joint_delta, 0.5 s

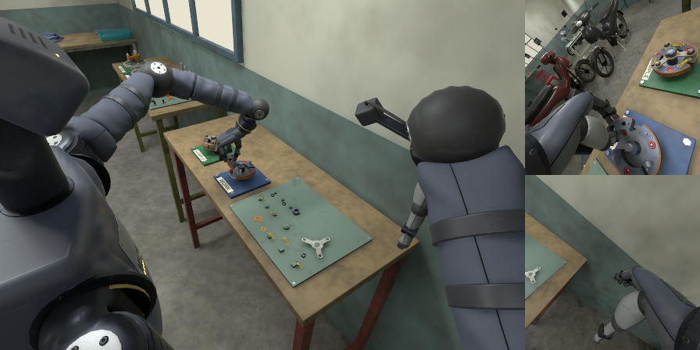R joints 99 60 -62 111 -101 98 -133, 505 -275 356, 0 0 -100, 100 0 0, 96, tips 15 -12 123, 21 106 124, 4 106 125, -13 107 122, -28 104 102. L joints 108 39 -133 71 107 -102 167, 521 409 99, -1 -1 -100, 82 -57 0, 17, tips 15 -31 125, 24 -62 125, 6 -62 125, -10 -43 56, -22 -42 51. Torso joints 704. Base. Camera 131 -389 672, 45 67 -60, 83 -56 0

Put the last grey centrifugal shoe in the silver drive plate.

R500500500500500500500500 L495497503496507498517485t501482494i499508497m499508496r500500500l500500500
